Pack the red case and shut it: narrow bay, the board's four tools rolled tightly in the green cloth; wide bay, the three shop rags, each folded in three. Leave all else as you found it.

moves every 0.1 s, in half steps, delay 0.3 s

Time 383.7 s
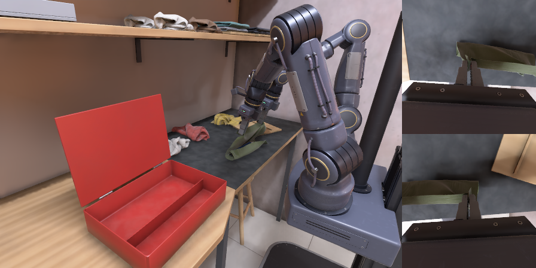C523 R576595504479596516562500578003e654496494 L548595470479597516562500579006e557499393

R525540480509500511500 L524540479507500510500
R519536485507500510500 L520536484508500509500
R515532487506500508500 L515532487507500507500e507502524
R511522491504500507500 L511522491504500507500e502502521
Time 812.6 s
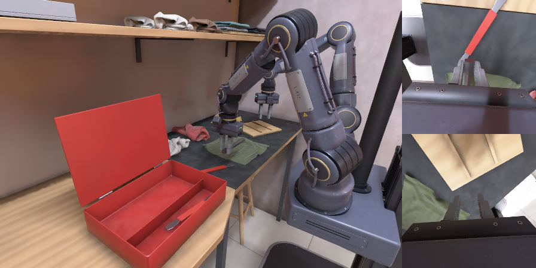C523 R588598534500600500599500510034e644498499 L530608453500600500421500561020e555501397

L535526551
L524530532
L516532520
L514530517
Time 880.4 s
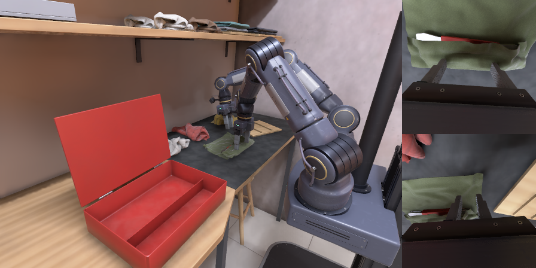C523 R543611530521597484561500580028e599525514 L553618490500600500561500579090e549515425

L500470500
L498472501
L492478506497500495500
L482484512494500492500
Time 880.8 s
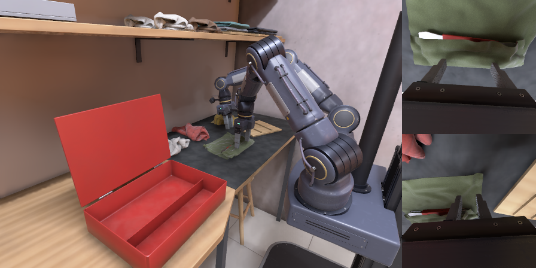C523 R543611530521597484561500580028e599525514 L553615490500600500561500579090e550514424

L473488518489500488500
L471490522488500486500
L470492523490500485500
L468492521490500485500
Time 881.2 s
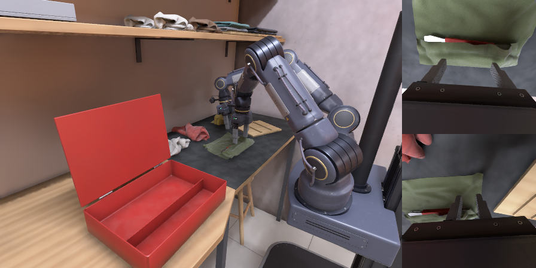C523 R543611530521597484561500580028e599525514 L550611492504600497561500579090e549515424

L468492521487500485500
L471492522488500486500
L483494514493500490500
hold
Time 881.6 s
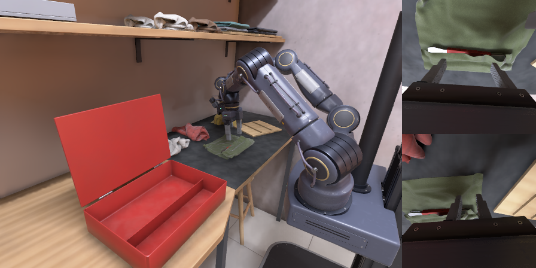C523 R543611530521597484561500580028e599525514 L543609497515598489561500580090e544523430

hold
hold
hold
R522500507502500503500
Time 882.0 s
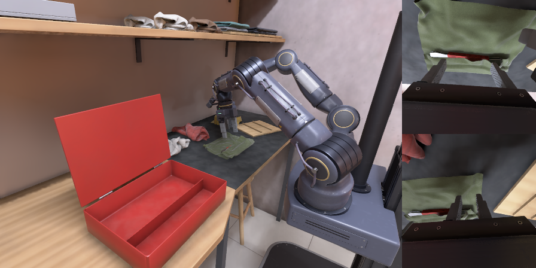C523 R543611530521597484561500580028e599525514 L540608500521596484561500579090e542530435

R544500519503500505500
R553500525504500507500
R554500524504500507500
R552500516507500507500
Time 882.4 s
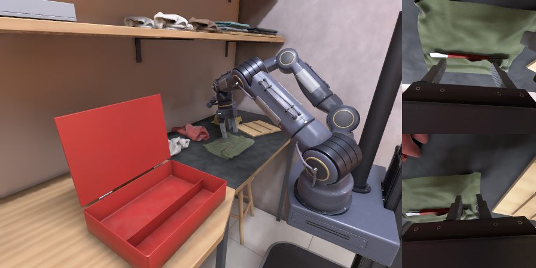C523 R545611531519597485561500580028e601524515 L540609500521597484561500579090e543530435

R552500509507500507500
R550502495506500508500
R550502485506500508500
R549502477507500507500
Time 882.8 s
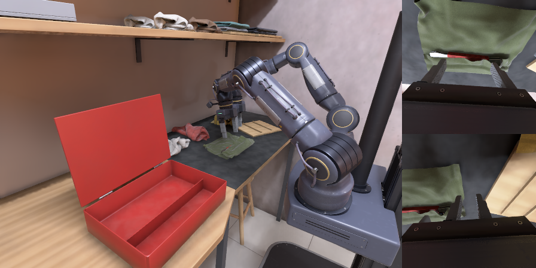C523 R556612536514598489560500580028e611517516 L540609500521597484561500579090e542530435

R545502474507500507500
R528502481503500505500
hold
hold
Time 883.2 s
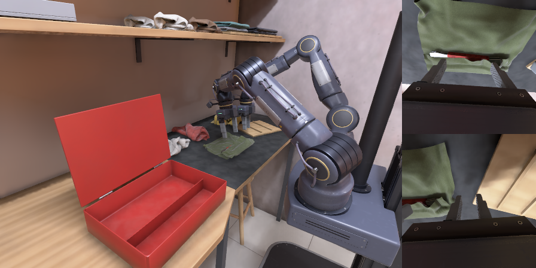C523 R567612533509599494560500580028e621510513 L540608500521597484561500579090e542530435

hold
hold
hold
hold
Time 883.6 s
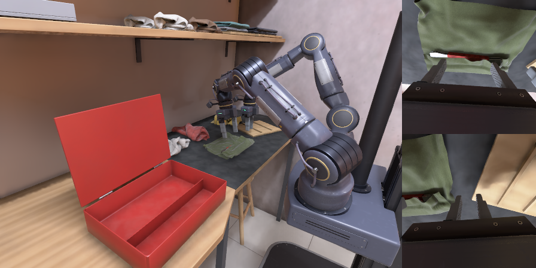C523 R569613531507600494561500580028e624508512 L540609500521597484561500579090e542530435

R501498497
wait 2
L507508493506500508493
L514516488513500515487e502470474
L519518485515500519500
L516518484515500519481
L514520486515500519500
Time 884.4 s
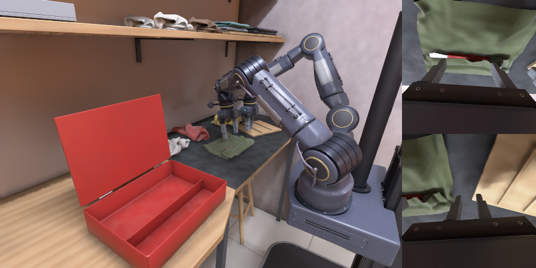C523 R569613531507600494561500580028e624508512 L541610499517598487561500579090e543529434

L515518487514500517500
L512518489508500512500
L506516494503500505500
R499498498 L503516498501500502500
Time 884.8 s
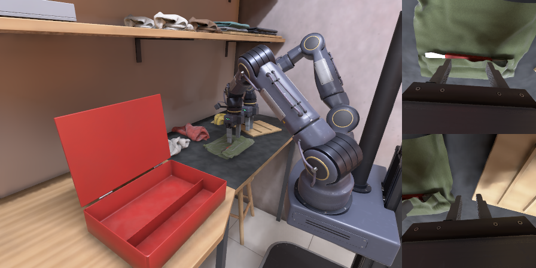C523 R569613531507600494561500580028e624508512 L544614497504600498561500579070e545521429

L502514499
L502508496
hold
L506498494
